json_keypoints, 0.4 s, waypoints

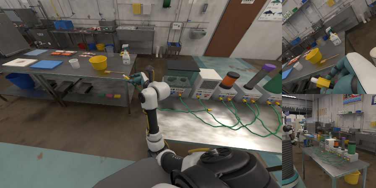R 530 -163 340, 62 72 -31, 76 -65 1, 6, tips 15 32 125, 16 61 125, 6 45 63, -10 43 56, -22 42 50. Base. Head -24 42. Camera 83 -37 659, 66 -30 -69, -41 -91 1
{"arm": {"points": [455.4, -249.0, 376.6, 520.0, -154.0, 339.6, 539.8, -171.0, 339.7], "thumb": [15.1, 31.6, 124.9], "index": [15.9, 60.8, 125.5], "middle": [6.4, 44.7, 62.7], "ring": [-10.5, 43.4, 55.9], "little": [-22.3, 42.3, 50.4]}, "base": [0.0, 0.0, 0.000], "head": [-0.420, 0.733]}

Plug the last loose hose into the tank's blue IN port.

{"arm": {"points": [425.1, -310.7, 365.5, 518.3, -244.5, 327.7, 528.0, -261.9, 326.3], "thumb": [16.1, 44.6, 120.9], "index": [17.9, 48.8, 121.5], "middle": [6.3, 44.8, 62.7], "ring": [-10.6, 43.6, 55.9], "little": [-21.9, 42.4, 50.3]}, "base": [-0.1, -0.2, 0.000], "head": [-0.418, 0.733]}
